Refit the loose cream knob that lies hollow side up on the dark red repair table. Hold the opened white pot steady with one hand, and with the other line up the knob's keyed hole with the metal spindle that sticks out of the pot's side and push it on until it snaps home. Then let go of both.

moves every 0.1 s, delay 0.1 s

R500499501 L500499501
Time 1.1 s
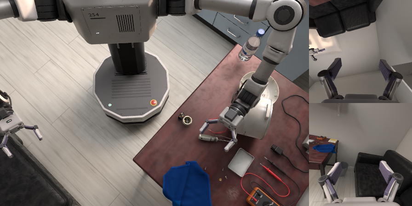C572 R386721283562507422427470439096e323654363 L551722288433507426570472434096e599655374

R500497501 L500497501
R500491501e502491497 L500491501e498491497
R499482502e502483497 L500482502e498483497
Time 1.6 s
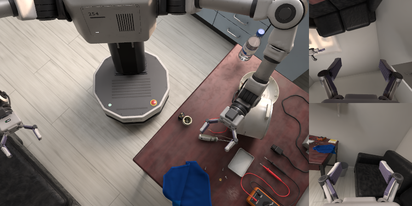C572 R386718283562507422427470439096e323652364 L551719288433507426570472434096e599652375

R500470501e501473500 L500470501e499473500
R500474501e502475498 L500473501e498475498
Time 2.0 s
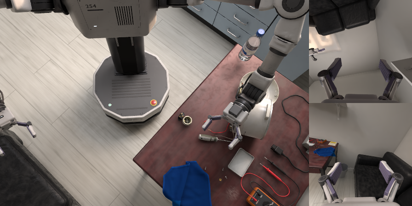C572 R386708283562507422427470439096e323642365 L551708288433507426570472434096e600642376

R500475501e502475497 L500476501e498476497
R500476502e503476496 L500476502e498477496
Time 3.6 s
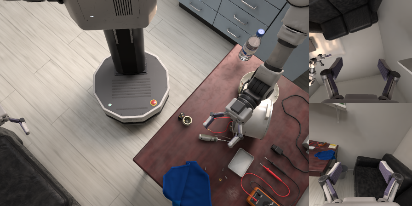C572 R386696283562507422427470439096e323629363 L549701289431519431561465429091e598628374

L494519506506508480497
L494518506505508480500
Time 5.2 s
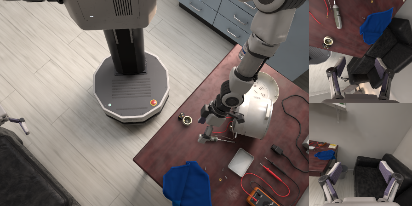C572 R386696283562507422427470439096e323629364 L542729299473590467485462409078e568610353

R501499501499500500494 L497518514503507480496
R504500501498499501500 L497518515502507480500
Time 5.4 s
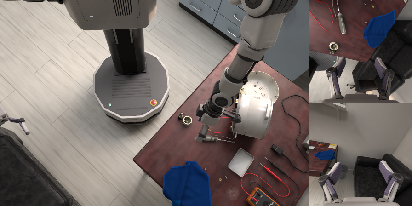C572 R386696283562507422427470439096e323629364 L542732302484594470475467409078e560609349

R508501501497497503488 L497519515502508480500
R514503501494495505500 L496520517501509480500
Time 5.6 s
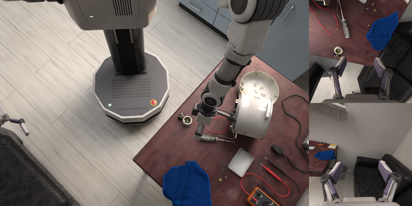C572 R386696283562507422427469439090e324629363 L542736304495596472467472410074e552609345

R521506501491493507495 L496520518501509480495
R528509501487491508500 L496521519500509480500
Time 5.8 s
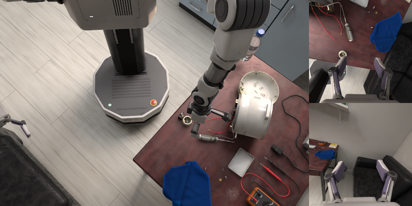C572 R388697283564506424430465438084e326628360 L541739307506596473458478412074e543611341

R533510502485490509495 L496522520500509481500
R535511502484489509500 L495524522499510481497
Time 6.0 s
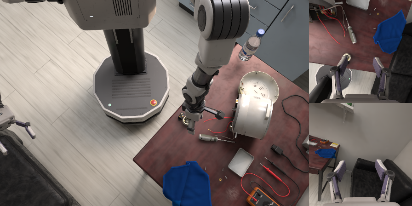C572 R393699283568504427435457437079e332628353 L540743310517595473451484414069e533614337

R535511502483489508495 L494525524498511482494
R535511503483489508500 L493527526496512482500
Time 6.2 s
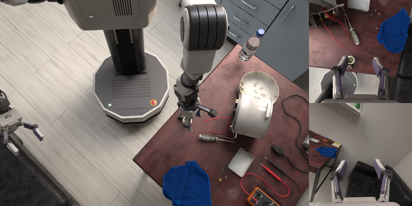C572 R399701283573501432442447438073e340628345 L539748314527592471444491418066e523619333

R534511502482489507496 L491528527494512484500
R534511502482490506500 L490527526493511487500
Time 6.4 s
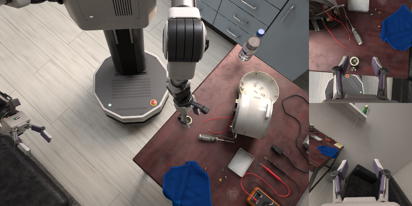C572 R406703283578497437450437440068e348630337 L538753318535587467437496423063e513627330

R533511502482490505500 L489524524493510490500
R531510503484491504500 L492518519494508493500
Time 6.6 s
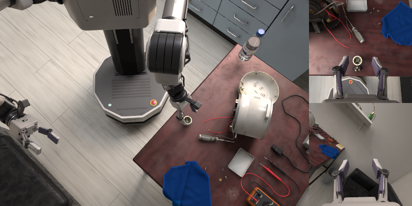C572 R412706283582494444457428445063e356633332 L536758323541582460431499428063e504637328

R526508503486492503500 L494512514496505496500
R519505503489495502500 L498506508498502498500
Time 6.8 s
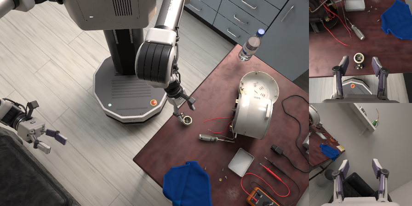C572 R418708283586490450462422451063e363636327 L533762327542578454427500432063e498646327

R513503503492497501500 L499502504
R507501502496498501500
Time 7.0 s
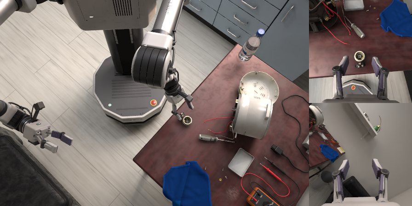C572 R422709284588488454465417456063e368639324 L533764329543577452425500433063e496650327

hold
hold
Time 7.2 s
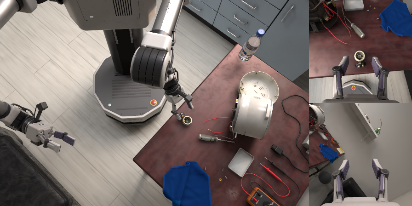C572 R423710284589486456466416458063e370640323 L533764329543577452425500433063e496650327

hold
hold
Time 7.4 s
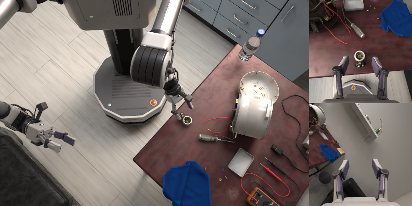C572 R423710284589487456467416458063e370640323 L533764329543577452425500433063e496650327

hold
R501498502 L502499502
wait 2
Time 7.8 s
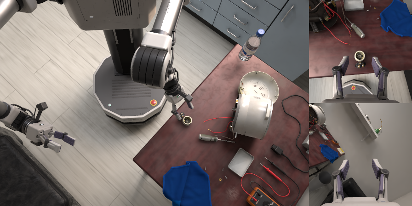C572 R423710284589487456467416458063e369640323 L533763329543577452425500433063e496650327

hold
L502504500
L503509499
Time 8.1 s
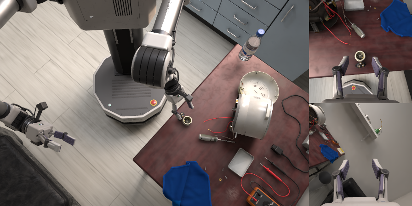C572 R423709284589487456467416458063e369640324 L533763329543577452425500433063e496650327

L505517496
L507523494499501500500
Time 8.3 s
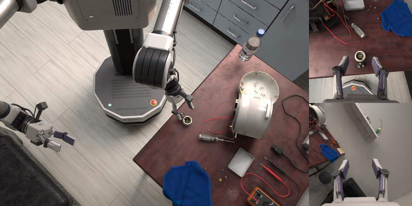C572 R423709284589487456467416458063e369640324 L533765329543577452425501433063e498651326

L509528493
L509528493
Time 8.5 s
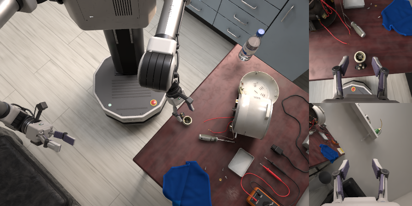C572 R423709284589487456467416458063e369640324 L534769327543577452425500434063e502655325

L507524494
L505519496
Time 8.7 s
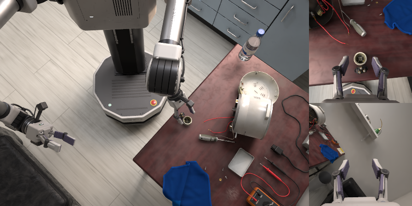C572 R423710284589487456467416458063e369639324 L536775326543576452425500434063e506661324

L504513498
L503508499
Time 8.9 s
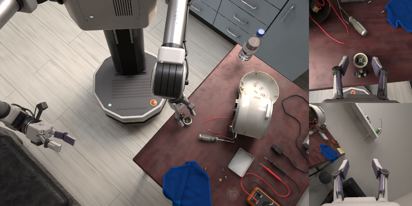C572 R423710284589487456467416458063e369639324 L537779325543576452425500434063e509664323

hold
L501501500
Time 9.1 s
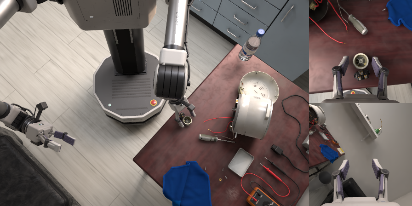C572 R423709284589487456467416458063e369639324 L538781324543576452425500434063e510666323

hold
L500500501500500501470
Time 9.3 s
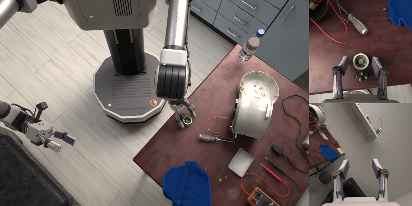C572 R423709284589487456467416458063e369639324 L538781324543576451425500434063e511666323

L500499501
hold
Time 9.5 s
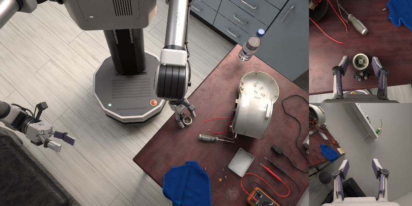C572 R423709284589487456467416458063e369640324 L538781324542576452425500434059e511666323

hold
hold
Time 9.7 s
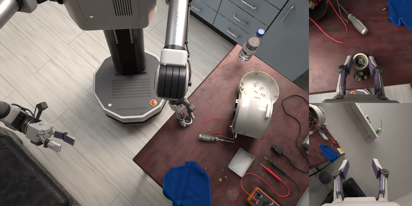C572 R423709284589487456467416458063e369640324 L538781324542577452425500434043e511666323

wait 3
L501494501
R501499501 L500488501
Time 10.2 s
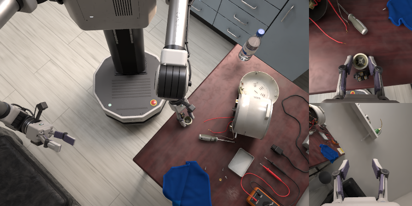C572 R423709284589487456467416458063e369640324 L538781324542577452425500434043e511666323

R503500502498499500500 L499479499499500501500
R507501502497498501500 L497473497499499504500
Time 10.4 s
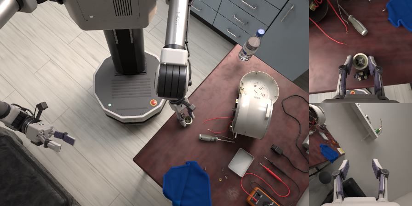C572 R423709284589487456467416458063e369640324 L538779324542577451425499434043e511664323

R513504502493497502500 L495468493498498508500
R519506501490495502500 L493469491497497512500
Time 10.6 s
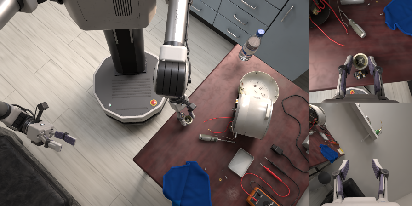C572 R424710284589486457467415459063e370640323 L537774323541577451425498434043e510659323

R526510502486493502500 L490472488495496516500
R532511503483491503500 L487477486495495520500
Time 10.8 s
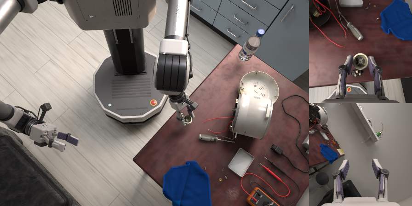C572 R427711284591485461470412463063e374642321 L536768322536579450427491432043e511651324

R536513504481490503500 L485479485495495522500
R536513504481490502500 L484481486496495522500
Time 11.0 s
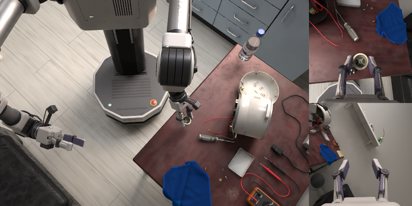C572 R433713284593483468473408471063e380646319 L533764319529581449431481431043e513645324

R535514504481491501500 L484481487496495522500
R535513504480491501500 L484481487496495523500
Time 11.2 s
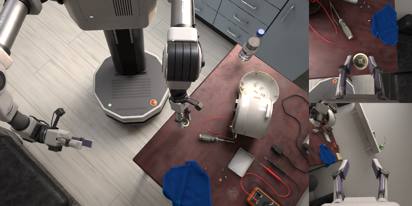C572 R440716285595480477476405481063e387650318 L530760316519583448437469429043e516639325

R536513504480492501500 L484482486496495523500
R536513504480492500500 L484482486496495523500
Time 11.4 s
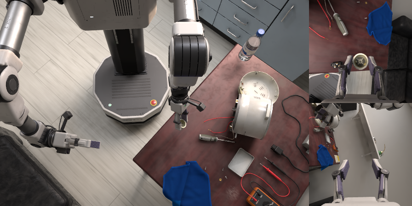C572 R447719285597478485477403492063e393655316 L527757314509584446444459428043e520634327

R537515505481492500500 L484482486496496523500
R537515505480492500500 L484481485496496523500
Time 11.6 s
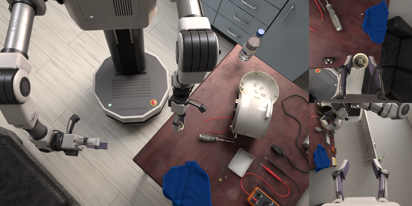C572 R453721286597477494477403504063e399659316 L524753311499583444454450427043e525631328

R537514504480493500500 L485482485497496523500
R537514504480494500500 L485481485497496523500
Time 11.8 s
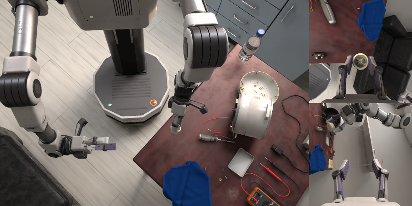C572 R461724287597476502476404515063e405664316 L521750308489581442464442427043e529628329

R538515504480494500500 L485481485498496523500
R539515505480494500500 L485481485498497523500
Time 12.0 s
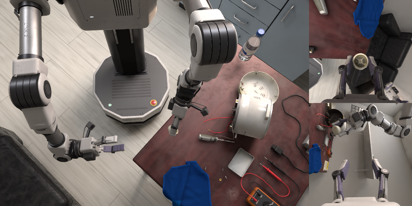C572 R468727287597477510475407527063e410669317 L518747305479577440475437427043e534626331

R540516505479495500500 L485480484498497523500
R539516504480496500500 L486480485499498523500
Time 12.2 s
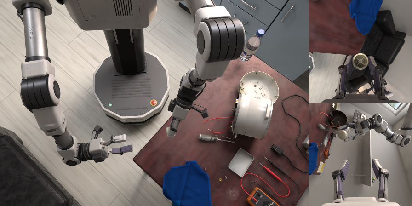C572 R475730288596478517473411537063e415674318 L516743302470573439486433427043e537625332

R535514504482497499500 L487482486499499521500
R530512503484498500500 L489484489500500518500
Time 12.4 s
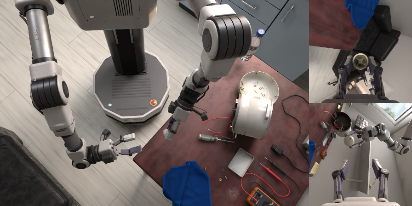C572 R483733289595480524471417548063e419679320 L513739299460567438497431427043e541624333

R523508503488499500500 L491488492500500514500
R515505502492500500500 L493491495500500510500
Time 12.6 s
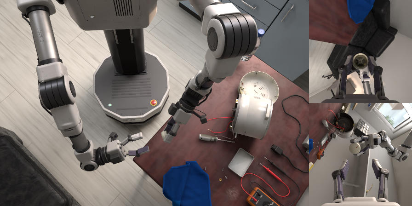C572 R490736289594482528469423556063e423683322 L511737297453562437506431427043e543624333

R507502502496500500500
L498498500500500502500
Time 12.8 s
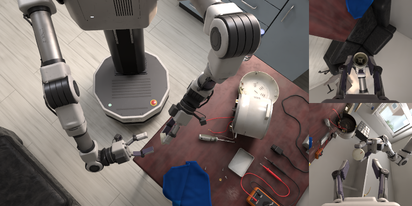C572 R493737290594484529469427560063e425686323 L510735295448559438511432427041e545624334

hold
L499499501
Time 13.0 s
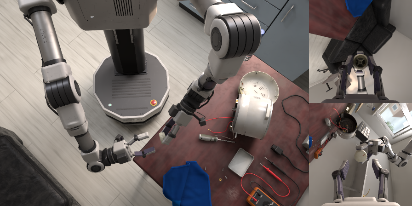C572 R494737290594485530469428562063e425686323 L509734295447558438512432427041e545625334

hold
hold
hold
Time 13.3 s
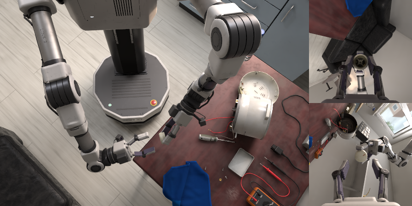C572 R494737290594485529469428562063e425686323 L509734295447558438512433427041e545625334

R497499502 L497499501
hold
hold
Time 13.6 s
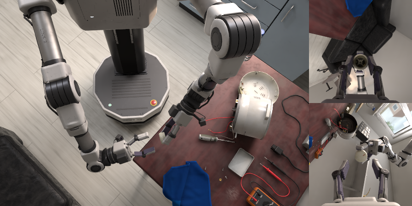C572 R494737290594485529469428562063e425686323 L509734295447558438512433427041e545625334

hold
hold
